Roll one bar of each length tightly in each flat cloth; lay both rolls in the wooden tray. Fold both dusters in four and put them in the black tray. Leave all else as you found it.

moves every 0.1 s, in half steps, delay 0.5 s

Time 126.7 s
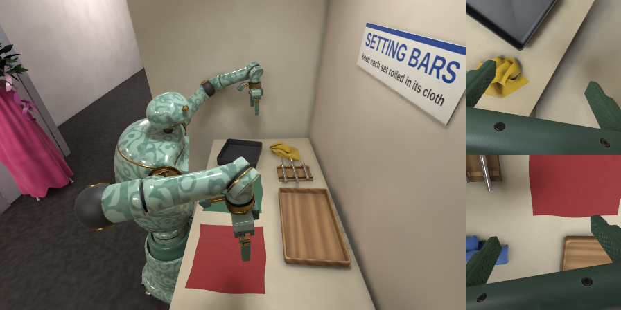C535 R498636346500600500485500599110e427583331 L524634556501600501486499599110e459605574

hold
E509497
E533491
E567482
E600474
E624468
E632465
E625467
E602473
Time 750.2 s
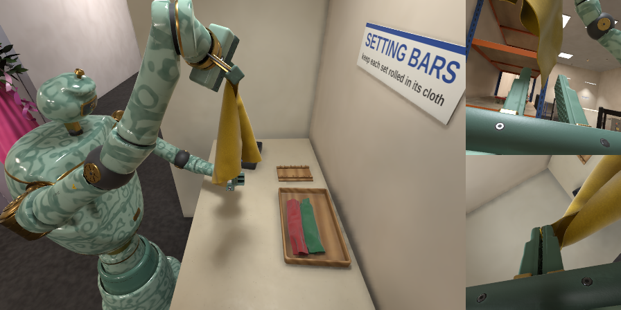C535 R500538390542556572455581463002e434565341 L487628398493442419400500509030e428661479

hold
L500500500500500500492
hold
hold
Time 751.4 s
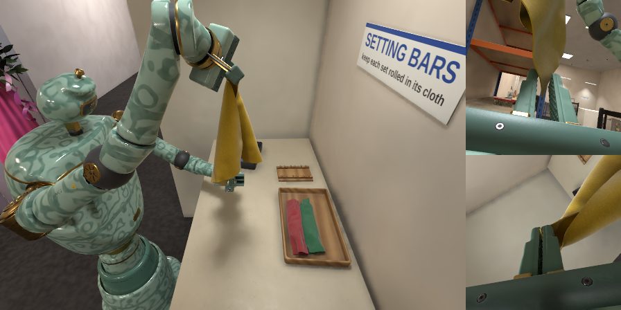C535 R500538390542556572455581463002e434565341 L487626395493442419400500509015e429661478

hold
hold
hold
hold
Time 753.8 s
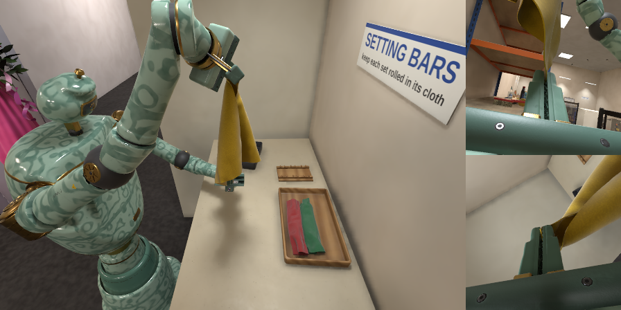C535 R500538390542556572455581463002e434565341 L487626395493442419400500509002e429661478

R498526438506500500500 L510444527533492514500
R498526440506500500500 L510444529531492514500e520428585
R498526442506500500500 L508444532531492514500e521414583
R498526442506500500500 L508444532533492516500
R498528444506502500500 L508446530533492516500
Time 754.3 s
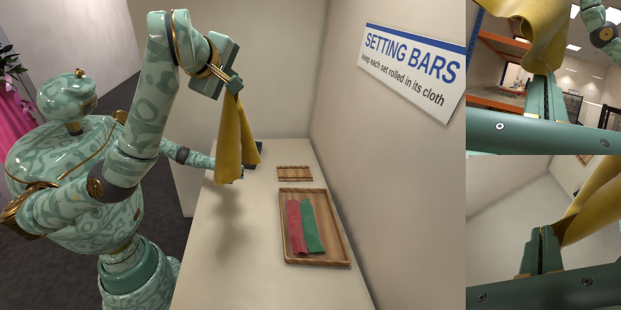C535 R500541382543553573455582466002e437572334 L489619399500455411400492504002e430656489

R499530450506502500500 L508446528531492516500
R499534460506502500500 L510448525529492516500
R500534472506500502500 L509452521518488523500
R499532482506502504500 L509456515508482530500
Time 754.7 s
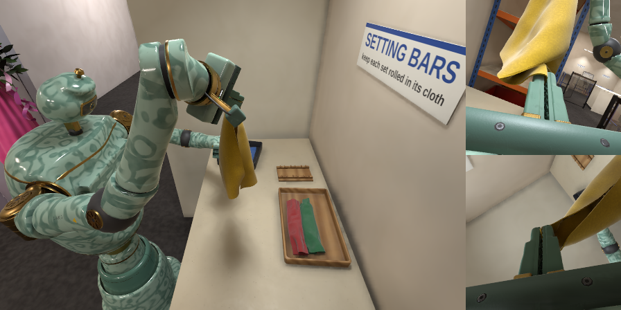C535 R500546371544550575455584470002e438579326 L490609405508474404402483496002e433644502

R497530490506502506500 L509460511502480530500
R498532494508502505500 L509458511502480530500
R500534498508502503500 L507460510500480532500
R500538498508502503500 L509460509500480532500
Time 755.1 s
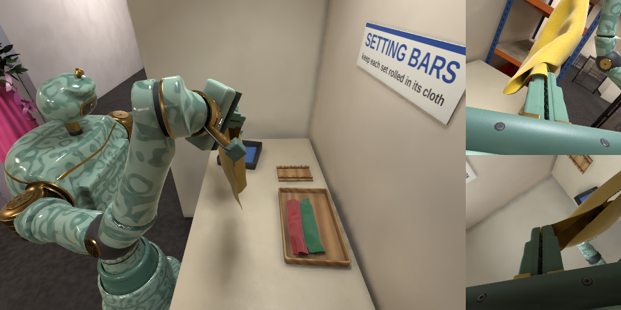C535 R501553361545547576455585474002e438588318 L493598410517496401405473485002e436622514

R498536500508502505500 L509460509500480532500
R498536500508502505500 L509458509502480532500
R498536500506502506500 L507460510502480532500
R498538500506502506500 L507462510502480530500
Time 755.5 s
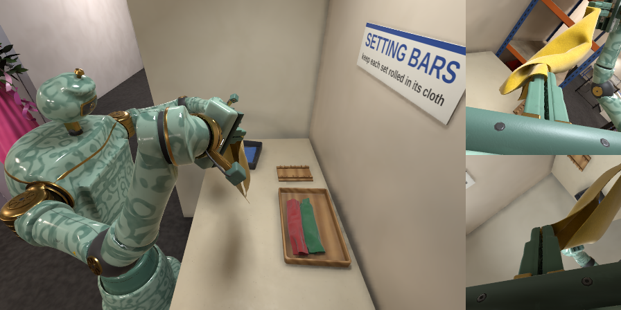C535 R501560359544544578451585480002e437596315 L495589413530503405416453472002e434607520

R500538500506502504500 L507460512500480530500
R500538500508502503500e496544500 L507460512500480532500
R498538500508502505500e494544502 L507460512500480532500
R498536500508502505500 L507462510502480532500
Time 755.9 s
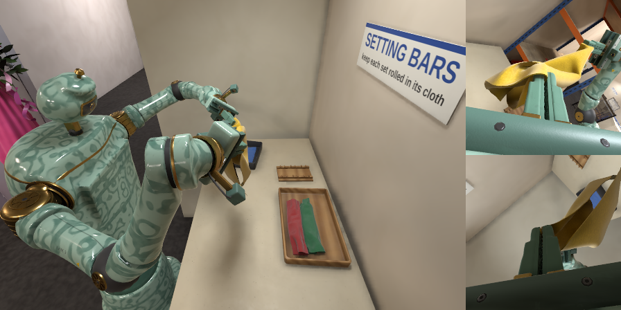C535 R501568359544541580448584485002e437605312 L497581415542511410434436461002e430588521

R498536500508502505500 L507460510502478532500
R500538500506502506500 L507460510502478530500
R500538500506504506500 L505462510502480530500
R498538500508504505500 L505462510500480532500
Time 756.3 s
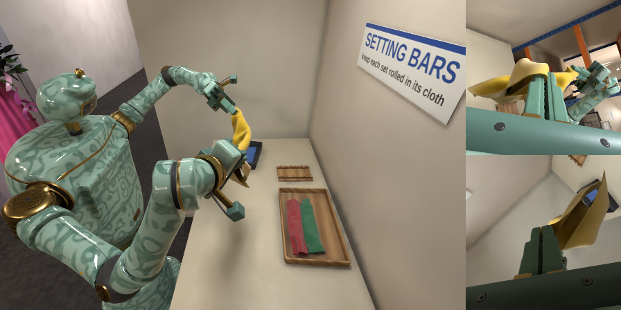C535 R501577359544538581445583491002e435616311 L499572418552522417459422453002e423567517

R498536500508502505500 L505462510500480530500e490468467
R498538500508502503500 L505460510502480530500e498476466
R500538500508502503500 L503462510502480530500e504480466
R500534500506502506500 L503464510500482528500e506484466
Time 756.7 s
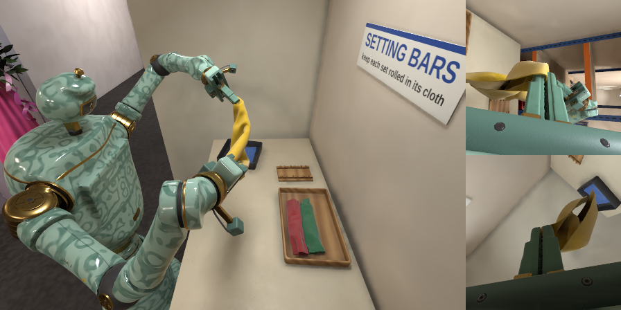C535 R501584359544536582442581496002e434622311 L500565419557534425482416449002e418556512

R498520500 L500478506499488518500e504490476
L500492502
hold
hold
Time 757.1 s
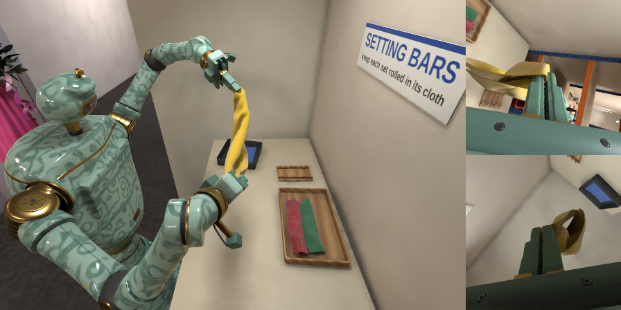C535 R501593358545532583439579502002e431631311 L501557422558547433509415448002e416549505

hold
hold
R500500500500500500526
hold
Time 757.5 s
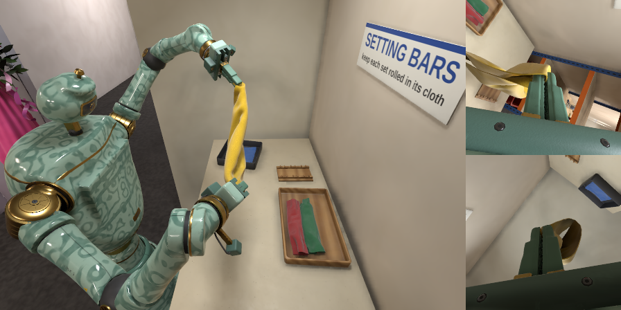C535 R501596358545531584437578504002e430635311 L502553423557553437522417449002e417547500

hold
hold
hold
hold
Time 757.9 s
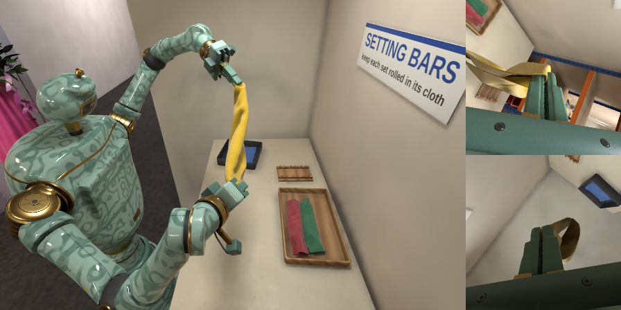C535 R501596358545531584437578504002e430635311 L502553423557553437521417449002e417547500

hold
hold
hold
R491508485510502507500
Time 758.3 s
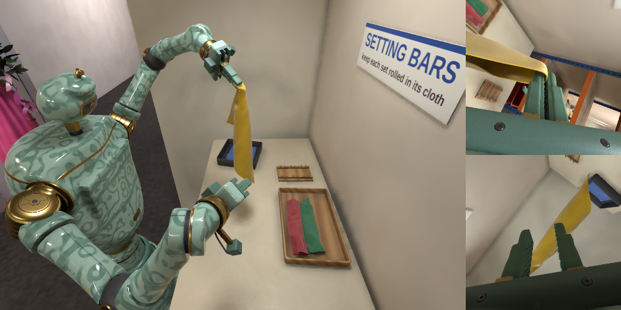C535 R501596358545531584437578504028e430635311 L502553423557553437521417449002e417547500

R482516471523502517503
R480520467528502522500
R482522475526502522500
R485526489524500525500
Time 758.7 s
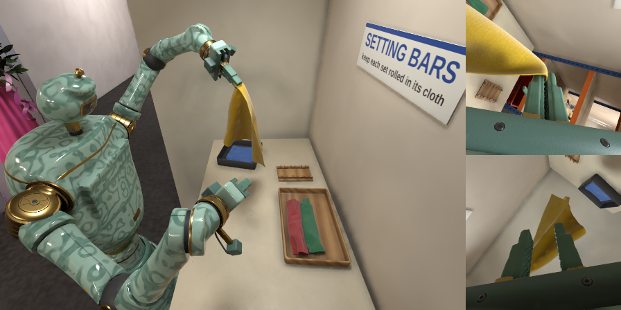C535 R501596358545531584437578504028e430635311 L502553423557553437521417449002e417547500

R488528505524498525500
R493530516524498525500e487532515
R494532526524498527500e489534521
R494530530522496527500
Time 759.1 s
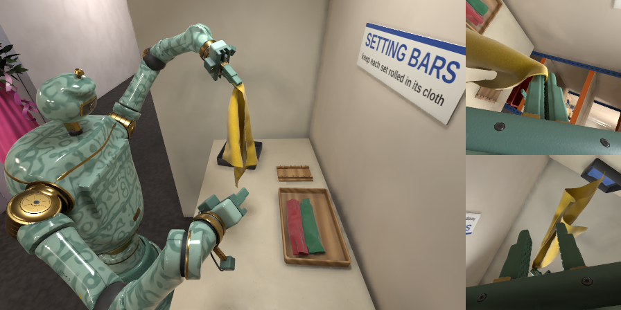C535 R498600353543524587429568516031e426639308 L502553423557553437521417449002e417547500

R494530532522496525500
R494532532524498525500 L498498500
R496532530524498525500
R496532530522498527500
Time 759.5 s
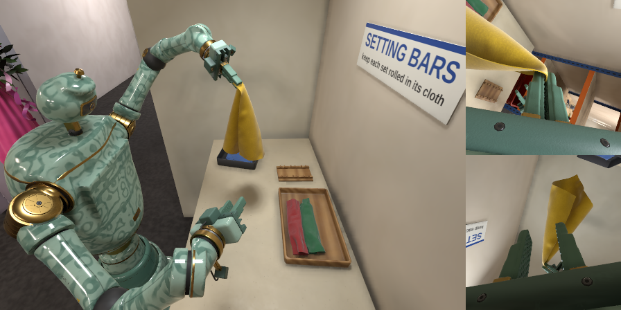C535 R496607355538515591416547527031e421647310 L502553423557553437521417449002e417547500

R496532530522496527500
R494532530522496525500
R496530528522498523500
R497518518513500515500
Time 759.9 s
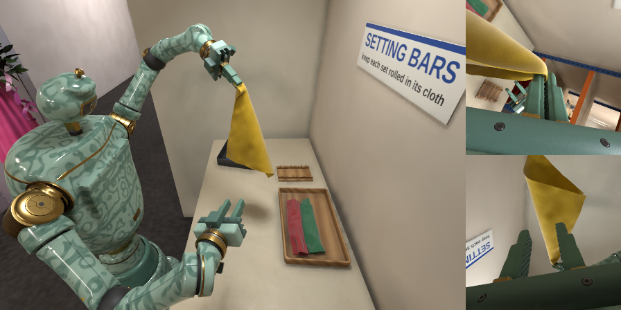C535 R495613361534508594409529531031e419652313 L502553423557553437522417449002e417547500

R498506506504500506500
hold
hold
hold
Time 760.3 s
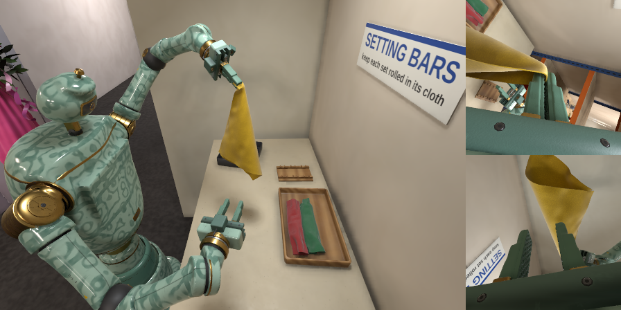C535 R494621368531498595405503532031e415660318 L502553423557553437521417449002e417547500

hold
hold
hold
hold
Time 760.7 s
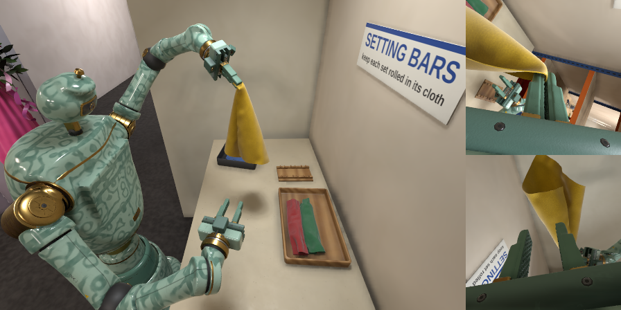C535 R494621369532496595405500532031e414660319 L502553423557553437521417449002e417547500

hold
hold
hold
hold
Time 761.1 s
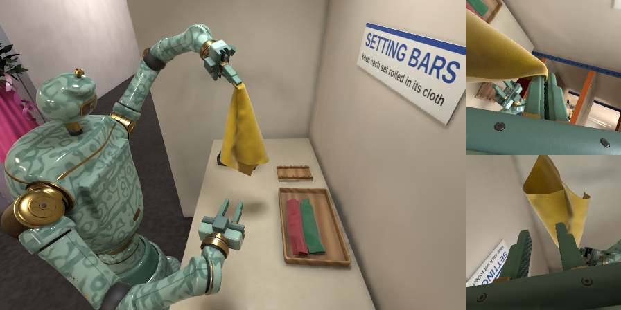C535 R494621369532497595405500532031e414660319 L502553423557553437521417449002e417547500

hold
hold
hold
hold
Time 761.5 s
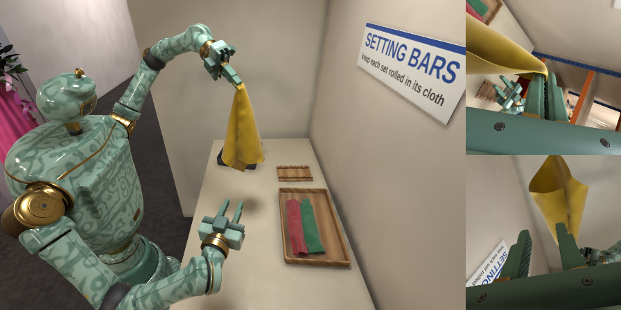C535 R494621369532497595405500532031e414660319 L502553423557553437521417449002e417547500

hold
hold
hold
hold
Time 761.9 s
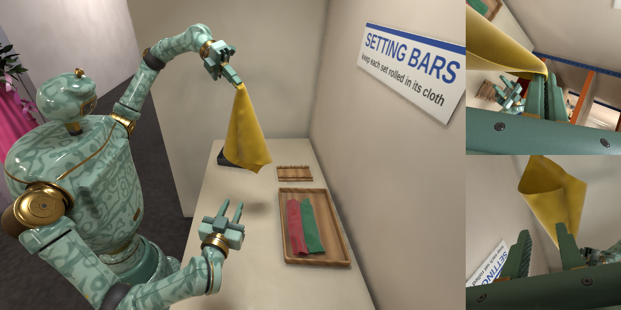C535 R494621369532497595405500532031e414660319 L502553423557553437521417449002e417547500

hold
hold
hold
hold
